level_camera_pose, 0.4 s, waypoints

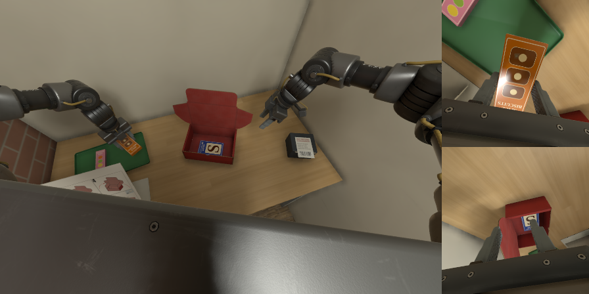R 178 555 445, -37 93 5, -14 0 -99, 50. L -437 660 400, 0 100 1, 62 -1 78, 56. Base. Head 8 60. Camera 1565, 0 87 50, 100 0 0
R544639361463593505486500401050 L391665350500600501562499578056 B500500500 E500500

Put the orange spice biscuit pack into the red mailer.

L427662359500600500540500592054
